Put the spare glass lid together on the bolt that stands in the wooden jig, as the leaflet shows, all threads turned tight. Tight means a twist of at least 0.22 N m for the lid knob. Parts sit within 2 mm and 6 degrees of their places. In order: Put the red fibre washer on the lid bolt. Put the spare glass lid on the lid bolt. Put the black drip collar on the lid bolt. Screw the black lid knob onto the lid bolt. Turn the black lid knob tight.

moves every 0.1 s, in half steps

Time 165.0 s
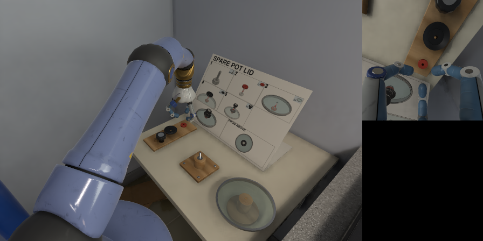C537 R501630428500600500442500582040t500472633i524514632m476514632e483543352

R499546498
R500544500
R499534498
R500520500
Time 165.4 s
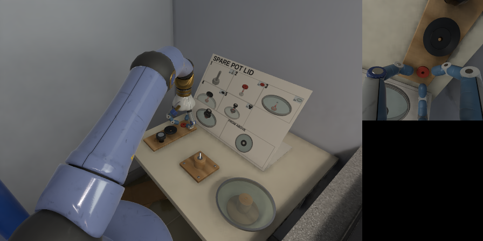C537 R501639428500600500442500582040t500472633i524514632m476514632e483548354

R500514500
hold
R499502498
hold
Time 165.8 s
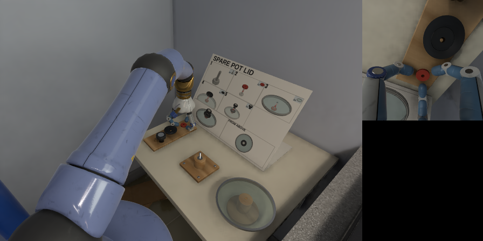C537 R501641428500600500442500582040t500472632i524514632m476514632e484549354

R500500500
hold
hold
hold
Ri500500501
R500502500t500501500
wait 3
Ri501501501
hold
hold
Rt500505500i496498500m504497500
Rt500511500i491495500m509495500
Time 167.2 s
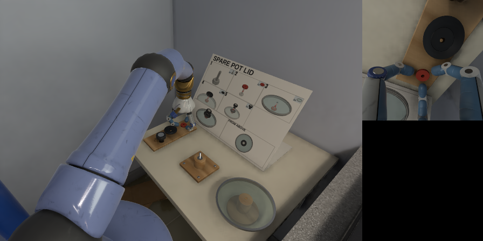C537 R501641428500600500442500582038t500474632i524514632m476514632e484549354

Rt500511500i490494500m510494500
Rt500503500i495497500m505498500
Rt500498499i498499499m502499499
Rt500499498i497498497m503498497
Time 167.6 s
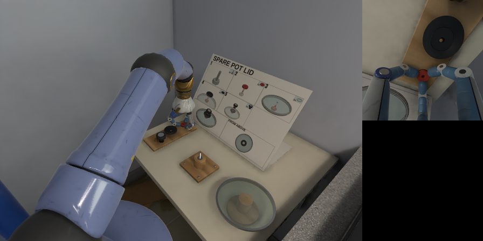C537 R501641428500600500442500582023t500481632i517510633m483510633e484549354

hold
Ri497499498m503499498
hold
hold
R500494500
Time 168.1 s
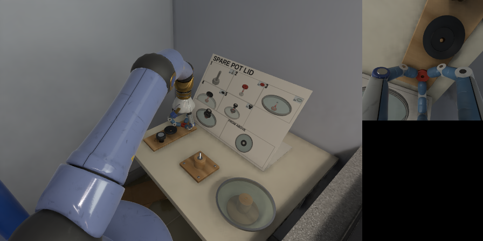C537 R501641428500600500442500582023t500480631i517509631m483509631e484549354

R500484500
R500470500500496500500t500502500i496499499m504499499
R501456497498492501500
R501438493499488503500i497498499
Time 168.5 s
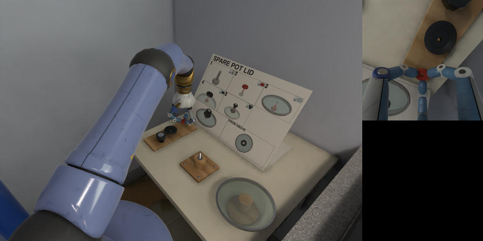C537 R501633428500600500439500579022t500481632i516509632m484509632e483546353

R504426483501486502500m503498498
R510426460500484500500t500502499
R515432436500484500500
R522450414498484501500
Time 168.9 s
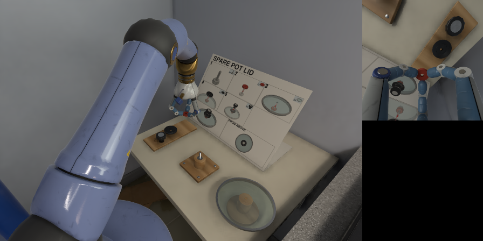C537 R503618418500600501430499572022t500480632i516509632m484509632e485530344

R524474398498484501500
R527490390498484501500
R526496388498484501500
R524498389498484501500
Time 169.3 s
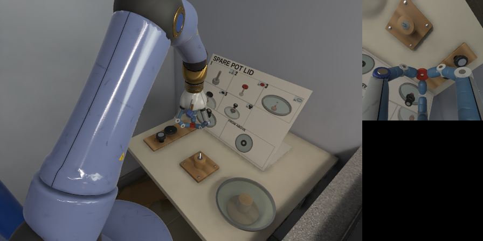C537 R509616394500600501422499562022t500480632i516509632m484509632e488514329

R525500391498486501500
R524504400496486501500
R520510416496484501500
R514520443498486501500
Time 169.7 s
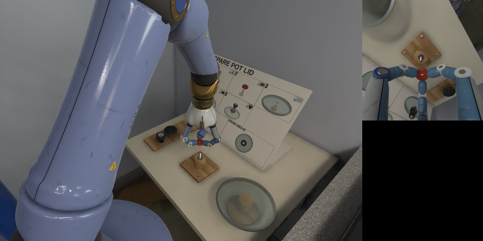C537 R514618374500600500415499553022t500480632i516509632m484509632e489506316

R508524471498492501500
R503518490
R499510498
hold
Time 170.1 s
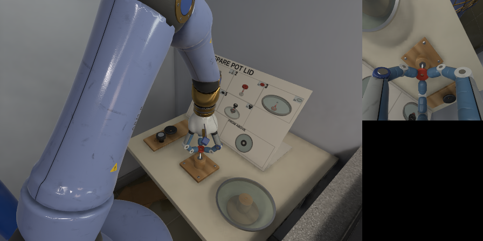C537 R514621372499600500414500551022t500480632i516509632m484509632e490506315

hold
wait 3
R500502500
R500506500501498497500
R498510501
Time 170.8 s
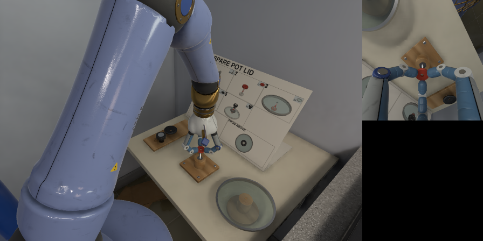C537 R514622372500600500414500551022t500480632i516509632m484509632e490506316

R498510501
R500510500
R500510500
R500510500
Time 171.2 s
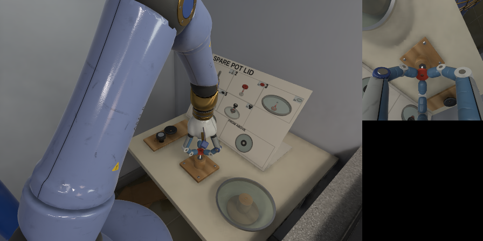C537 R514625372500600500414500550022t500480632i516509632m484509632e491507317

R500510500
R500512500
R500512500t500503498m502498499
R500510500
